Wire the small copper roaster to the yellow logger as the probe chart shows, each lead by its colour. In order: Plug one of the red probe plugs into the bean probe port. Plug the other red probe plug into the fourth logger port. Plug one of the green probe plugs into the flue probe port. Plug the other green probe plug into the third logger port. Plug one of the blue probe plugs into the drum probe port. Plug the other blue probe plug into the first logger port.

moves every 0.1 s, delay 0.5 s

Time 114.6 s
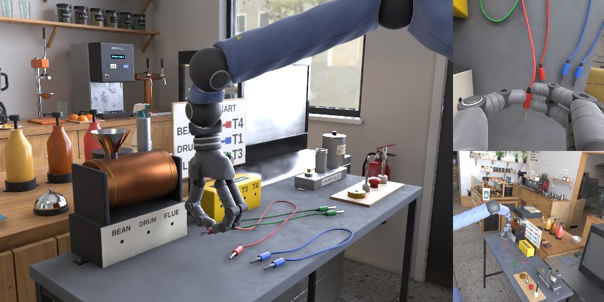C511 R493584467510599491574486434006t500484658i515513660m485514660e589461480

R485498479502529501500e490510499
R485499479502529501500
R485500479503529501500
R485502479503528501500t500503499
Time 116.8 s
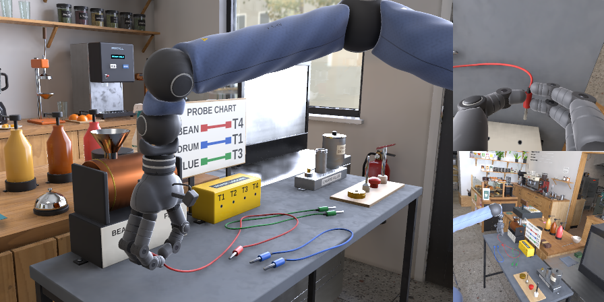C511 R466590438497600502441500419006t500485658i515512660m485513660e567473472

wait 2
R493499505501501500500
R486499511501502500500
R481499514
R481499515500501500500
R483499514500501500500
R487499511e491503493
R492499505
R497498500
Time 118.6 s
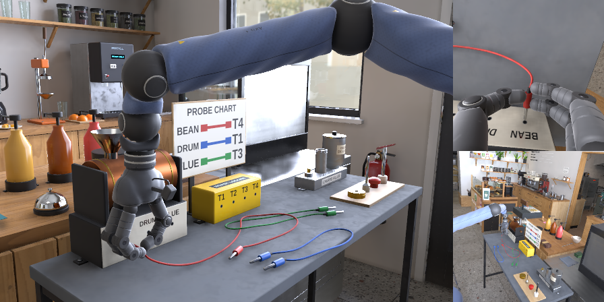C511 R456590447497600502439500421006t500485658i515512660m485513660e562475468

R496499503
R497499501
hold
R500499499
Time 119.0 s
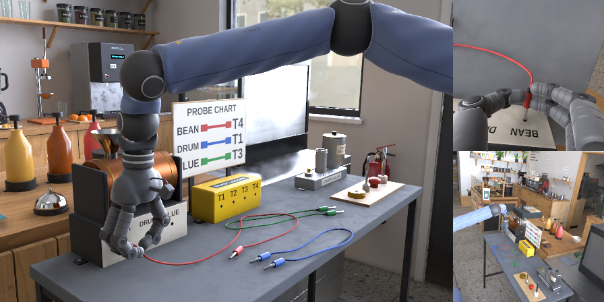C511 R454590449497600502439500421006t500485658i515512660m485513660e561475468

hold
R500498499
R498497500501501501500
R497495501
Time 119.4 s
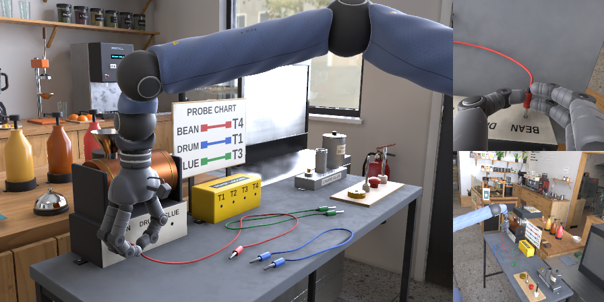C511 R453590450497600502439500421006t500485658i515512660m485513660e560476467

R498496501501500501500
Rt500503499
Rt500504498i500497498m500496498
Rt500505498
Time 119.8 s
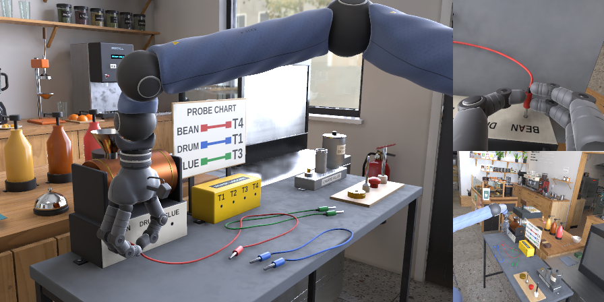C511 R453589450497600502439500421006t500485658i515512660m485513660e560476467

Ri500496498m500495498
Rt500506497
hold
Ri500495497m500494497
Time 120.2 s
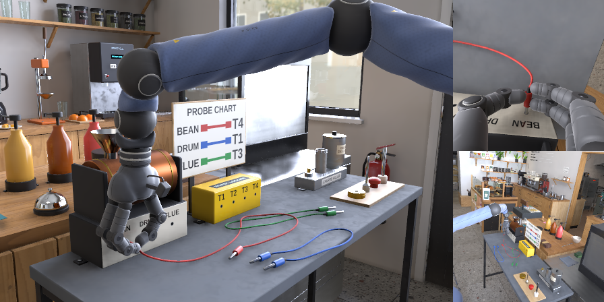C511 R453589451496600504439500421006t500484658i515512660m485513660e561475467

Rt500507496
Ri500494497m500493497
Rt500508496
Rm500492496
Rt500509495i500493496
R499499499t500510495m500491496
R495499503
R490499506t500511494i500492496
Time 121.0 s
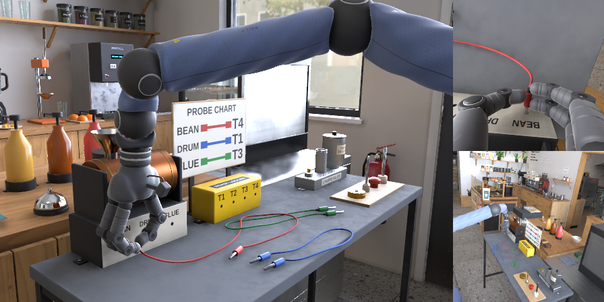C511 R453589451496600504439500421005t500485658i515511660m485513660e561475467

R489499507m500490495
R491499505t500512493i500491495m500489495
R494499504
R495499503
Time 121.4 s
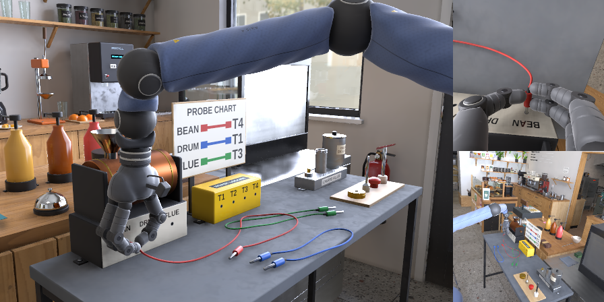C511 R452589451496600504439500421005t500485659i515511660m485513660e561475467

R495499503t500513492i500490494m500488494
R495499503
Rt500514491i500489494m500487493
R495499503
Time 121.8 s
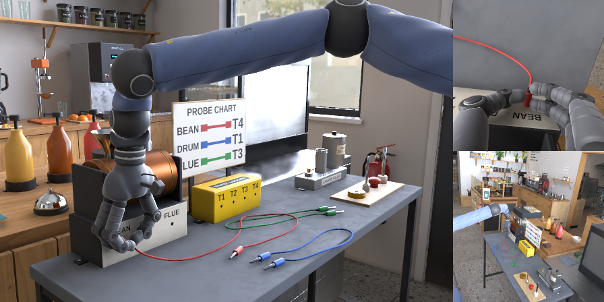C511 R449589453496600503438500421004t500485659i515511660m485513661e558476466

hold
Rt500516490i500488493m500486492
hold
hold
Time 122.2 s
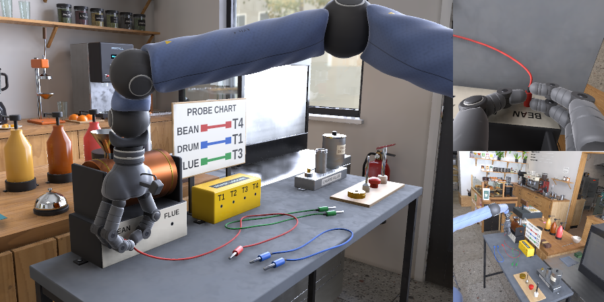C511 R449589454496600503439500421004t500485659i515511660m485513661e558477465

R497499502
R499499500t500517488i500487492m500485491
R500499498
R502499497
Rt500519488i500485492m500483491
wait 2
Rt500517488i500487492m500485491
Rt500508494i500496496m500494495
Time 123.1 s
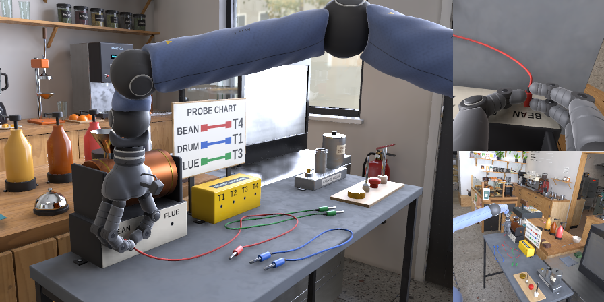C511 R449589454496600504438500421004t500485659i515511660m485513661e558477465

Rt500497498i500506499m500504498
Rt500492499i500510500m500507499
Rt500491500i500510500m500508500
Rt500494501i500506501m500505501
Rt500499500i500502500m500502500
hold
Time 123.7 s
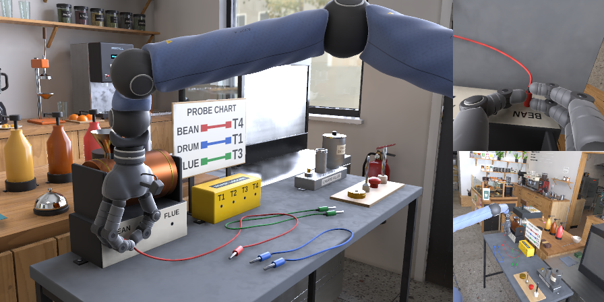C511 R449588454496600504438500421004t500486659i515511660m485513661e558476466

R502496497
R507489493e504493500
R515482492500497500500e511486503
R524477493500491500500
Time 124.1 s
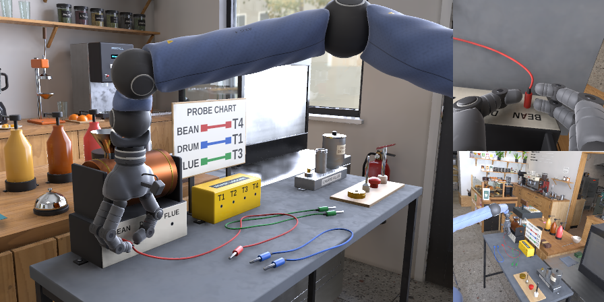C511 R449589453496600504439500421021t500477658i515521660m485521660e559476466

R531481499500483499500
R533489506499475499500
R531497510499471499500
R529499511500470499500e523488512
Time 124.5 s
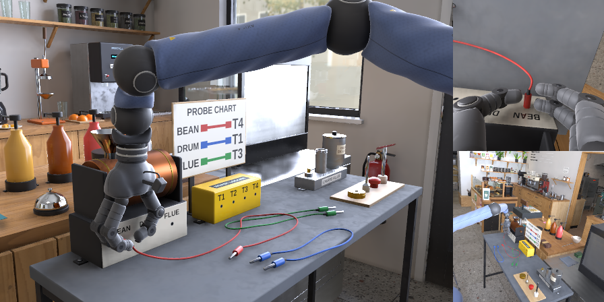C511 R451586452496600504439500421020t500478658i515521660m485521660e560475466

R526499510500470498500e520487508
R525499509500471498500e518489507
R524499509500471499500e518490506
R524499509500470499500
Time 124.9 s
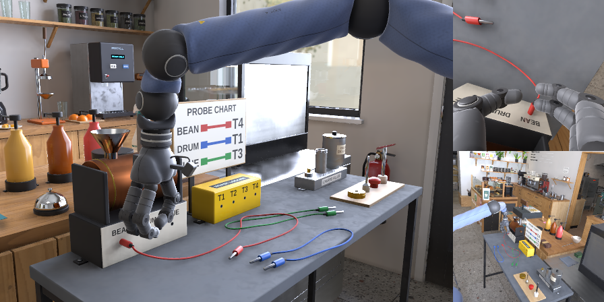C511 R466580453495600502469500405020t500478658i515521660m485521660e574466473

R523498509501470499500
R523499509501470499500
R524499509501470499500
R525500510501471499500e517488502
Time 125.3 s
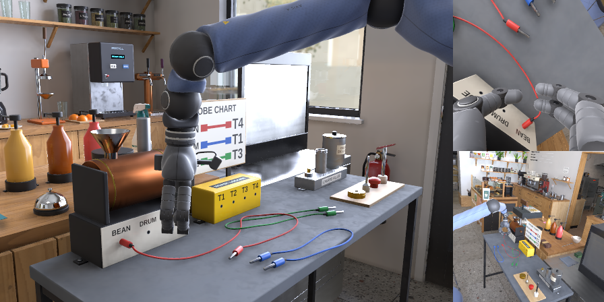C511 R477580457497600500512500401020t500478658i515521660m485521660e583460476

R526500509500471499500e517488501
R527500510501471499500
R528502511501472499500
R528503511501474499500
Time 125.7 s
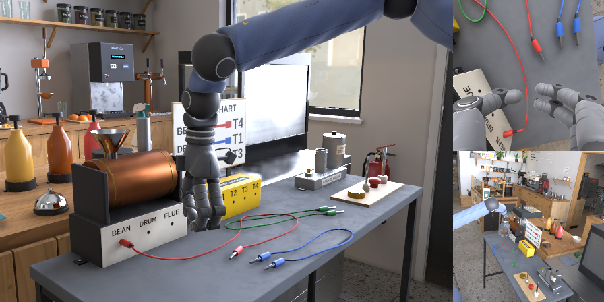C511 R485580461498600499549501413020t500478658i515521660m485521660e589456477

R525507510500480499500
R518510506500488500500
R511511503500494500500
R505506501
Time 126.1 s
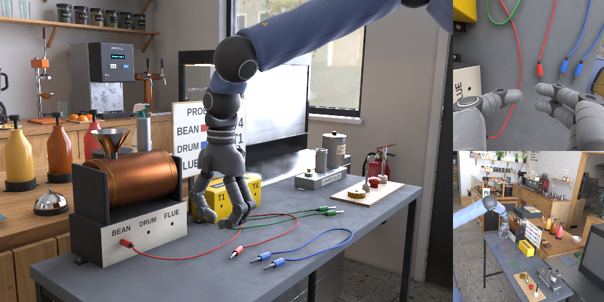C511 R497581465499600500581501441020t500478658i515521660m485521660e598450478

R502501499
R501499499501500500500
hold
hold
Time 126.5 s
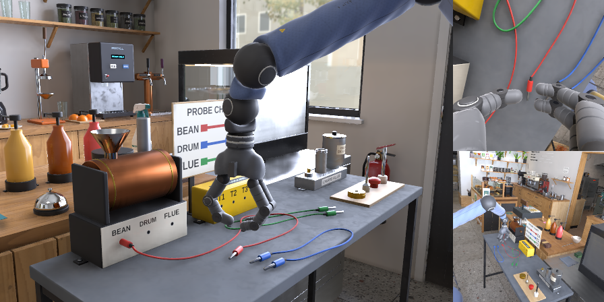C511 R507585469499600499593500464020t500478658i515521660m485521660e606449481

hold
hold
R500509499
R500519499500501500500e493519511
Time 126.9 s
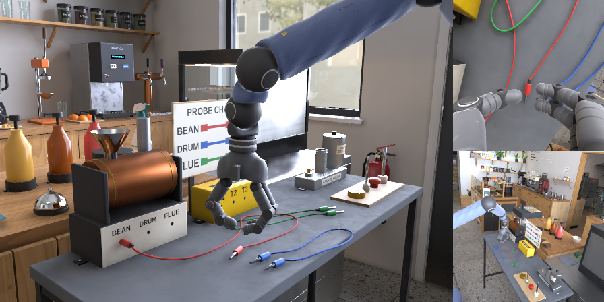C511 R507586470499600500593500464020t500478658i515521660m485521660e606449481

R500525500e494529517
R500525500500501500500e494528515
R500521499
R500513498
R500505498
R501501499
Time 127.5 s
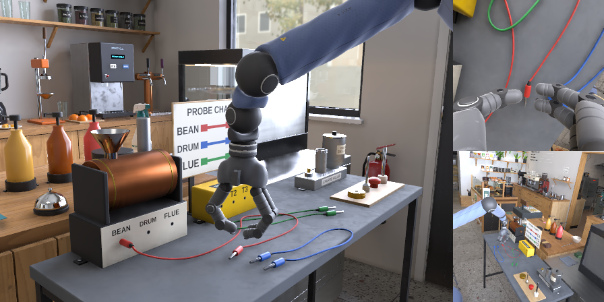C511 R507590470500600500593500464020t500478658i515521660m485521660e605452483

Ri500500501
Rm500500501
Rt500500501
Rt500504501i500497501m500497501
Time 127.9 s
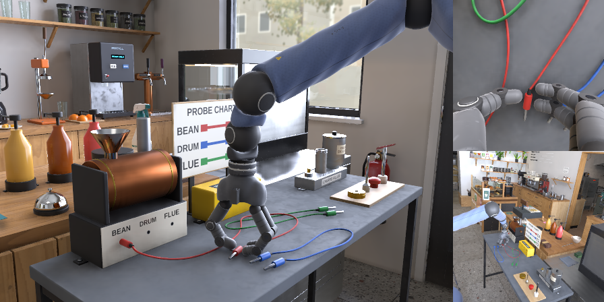C511 R507599470500600500593500463020t500478658i515521659m485521660e603460487

Rt500505501i500496501m500496501
R500500499m500495500
Rt500504500i500495500m500495500
Rt500503500i500495500m500496500
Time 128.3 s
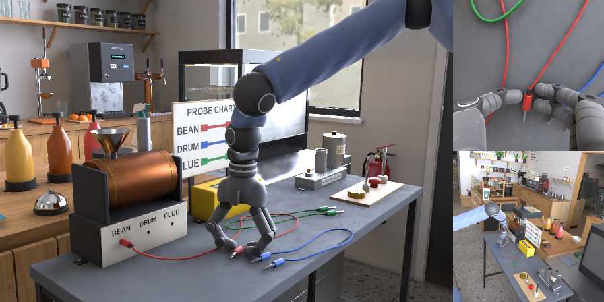C511 R507599470500600500593500463020t500478658i515520659m485520659e603460487

Rt500502498i500497499m500497499
Rt500510494i500492496m500491496
Rt500516490i500487493m500486493
Rt500514492i500489494m500488494
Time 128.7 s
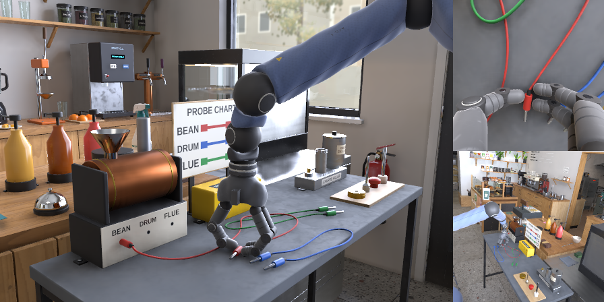C511 R508599470500600500593500463012t500482659i515517660m485517660e603460487

Rt500511494i500490495
Rt500510495i500492496m500490495
Rt500509496m500490496
Rt500508496i500493497m500491496
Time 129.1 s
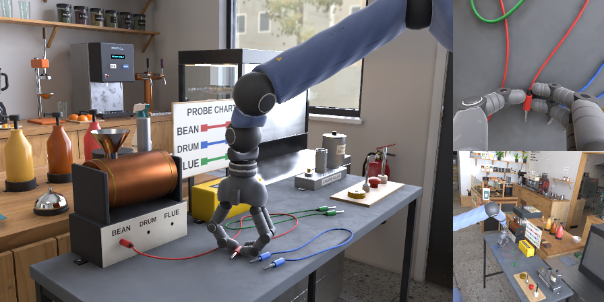C511 R508599470500600500593500463007t500484658i515514659m485514660e603460487

Rt500507496
R500500499t500507497i500494497m500492497
Rt500506497
Rm500493497
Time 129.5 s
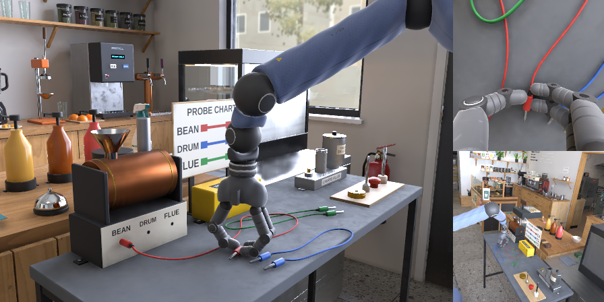C511 R508599470500600500593500463005t500486657i515513659m485514659e603460487

R500499499t500507496m500492496
R500493499t500512493i500490495m500488494
R501484501500501500500t500513492i500489494m500487493
R505474507500507500500
R510467514500514500500t500513493i500489494
R515469520500521500500m500487493
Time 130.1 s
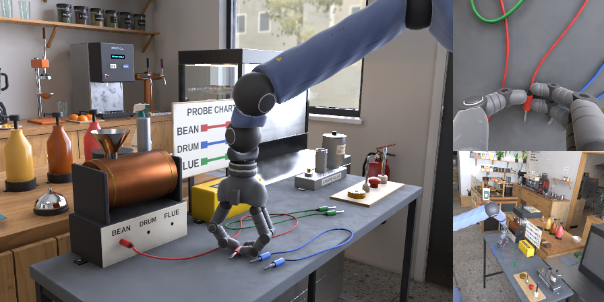C511 R507599470500600500593500463005t500486657i515513659m485514660e603460487

R517473526500526500500e527495507
R518480528499529500500m500486493e526499508
R518486528499529500500
R518491527500529500500
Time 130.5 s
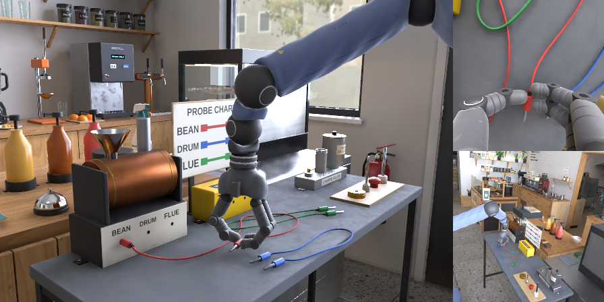C511 R509592473500600500590500457004t500487657i515512659m485514660e609456487

R518494527500529500500
R517496526500529500500
R518497525500529500500e519509509
R517498525500529500500e519509508
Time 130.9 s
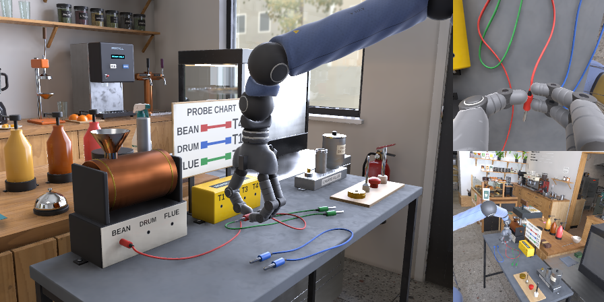C511 R517582484499600499567500426004t500487657i515512659m485514660e622455490

R517499526500529500500e519511509
R518501527500529500500e519513510
R519502527500529500500e519512509
R520503529501529500500e519513509
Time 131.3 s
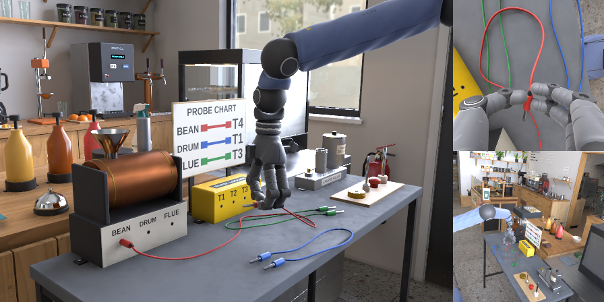C511 R523580494498600499535500406004t500487657i515512659m485514660e629458494

R520505531501528500500e518515509
R519509530501526500500e516516509
R518514528500522500500e513517508
R510516522500514500500
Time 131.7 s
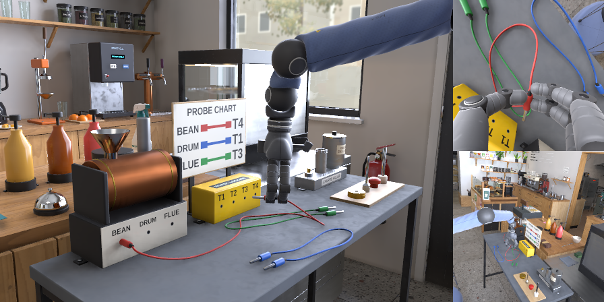C511 R531580505497600500493499400004t500487657i515512659m485514660e638462497

R503515514501507500500
R499508507501503500500
R500503502501501500500
R500500499
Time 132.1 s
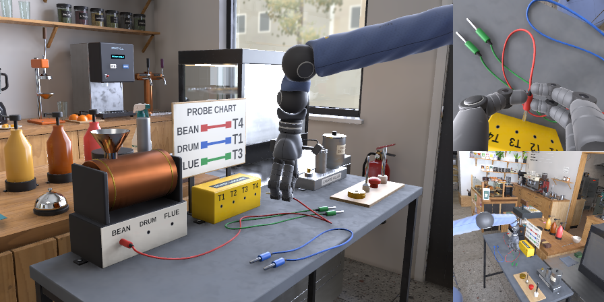C511 R540583518497600501454500411004t500487657i515512659m485514660e646467500

hold
hold
hold
hold
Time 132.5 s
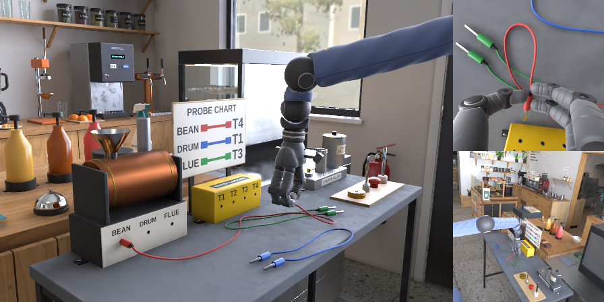C511 R543590526497600502441500419004t500487657i515512659m485514660e648472502

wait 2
R494498504
R488498509
R483498512500499500500
R482498513501499501500
R484498512e483502499
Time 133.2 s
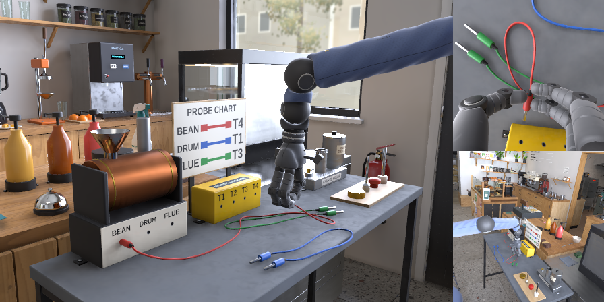C511 R543590526497600502441500419004t500487657i515512659m485514660e648472502

R488499509
R493498504
hold
hold
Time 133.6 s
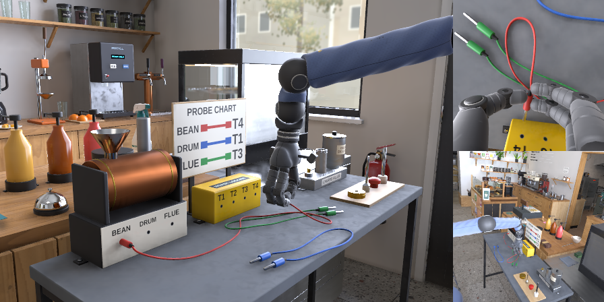C511 R539590529497600502442500419004t500487657i515512659m485514660e643473502

hold
hold
R498499499
R496499500500499500500
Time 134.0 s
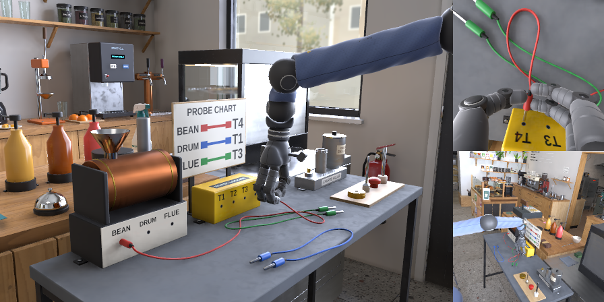C511 R533590534497600502442500419004t500487657i515512659m485514660e638473502

R496498502
R496498503
R496498503
R495498502
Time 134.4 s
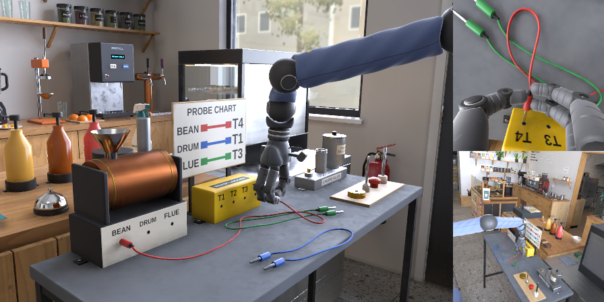C511 R533590534496600503442500419004t500487657i515512659m485514660e638473502

hold
hold
hold
hold
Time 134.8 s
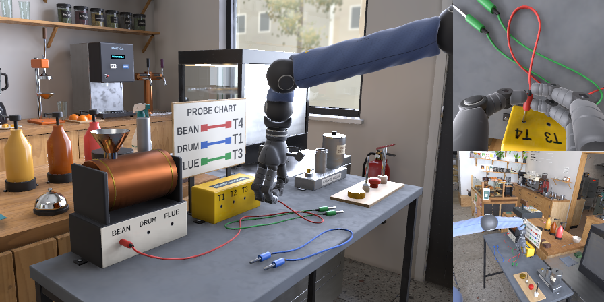C511 R532590535496600502443500418004t500487657i515512659m485514660e635473502

R496498501t500515491i500487493m500485492
R493498504t500517490i500486492m500483491
R491499506i500485492
R491498506
R492498506t500517489
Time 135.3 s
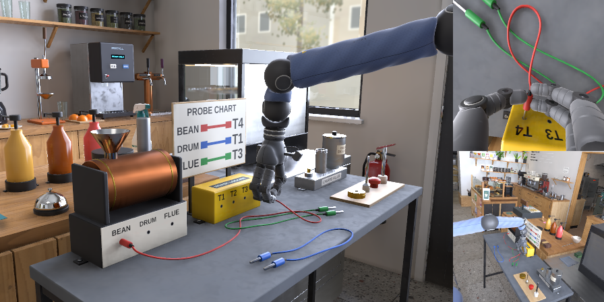C511 R531590536496600502443500418004t500487657i515512659m485514660e635473502

R491498505
R492499504
R494499503
R495499503
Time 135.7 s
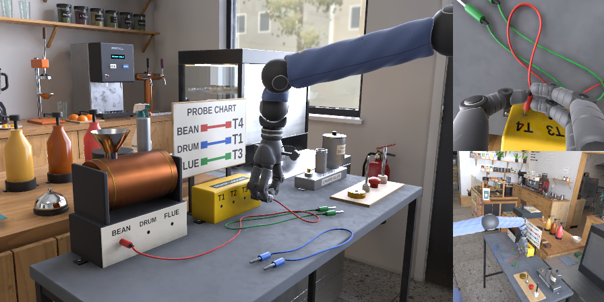C511 R528590538497600502442500418003t500487657i515512659m485514660e631474502

R494499503
hold
hold
hold
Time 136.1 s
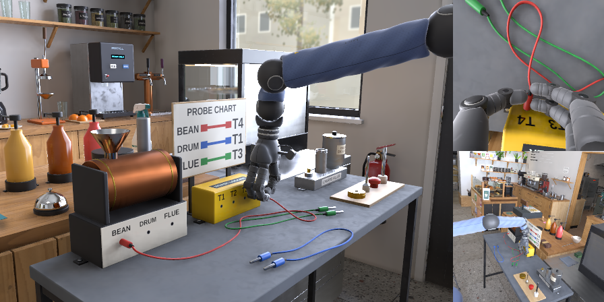C511 R527590540496600502442500418003t500487657i515512660m485514661e629474501

R496499501
R498499499
R500499498
R501499497500500500500
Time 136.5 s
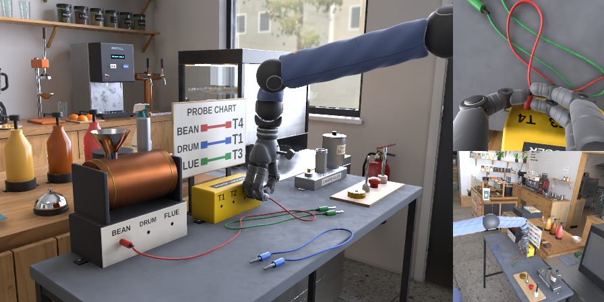C511 R526590540496600503442500418003t500487657i515512660m485514661e629475501

hold
hold
R500498498
hold
hold
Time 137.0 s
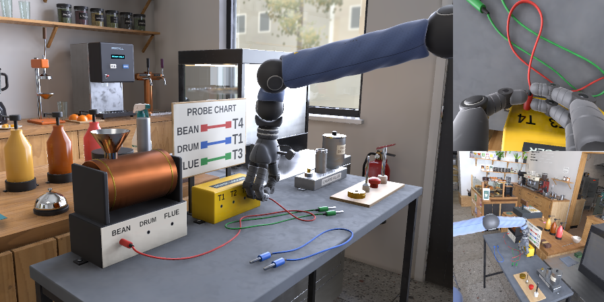C511 R526590540496600503443500418003t500487657i515512659m485514661e629475502

hold
Rm500482490
R501498498t500513491i500489493m500486492
Rt500502497i500499497m500496496
Rt500493501i500507500m500505499
Rt500491502i500509501m500507500
Rt500491502i500508501m500507500
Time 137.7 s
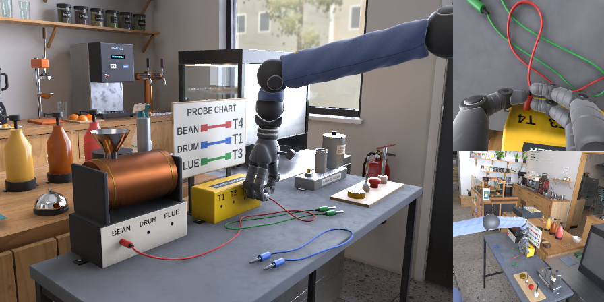C511 R526590540496600503443500418004t500487657i515512659m485514661e630474502

Rt500496501i500504501m500504500
Ri500501500m500501500
Rt500501500
R503494496
R508488492
R513482489500504500500
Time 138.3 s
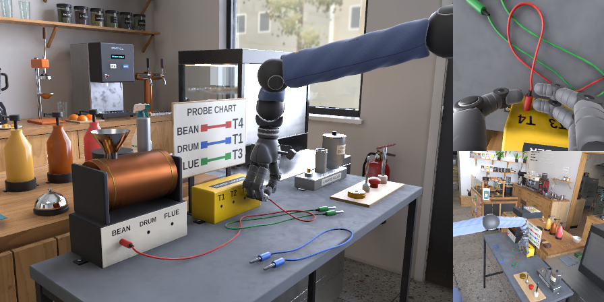C511 R527590540496600503442500418019t500478659i515520660m485520660e630474502

R517480488499510500500
R520482490498517501500
R520488492498523501500
R519493495498526501500e520505504
R518495496498527501500e519506504
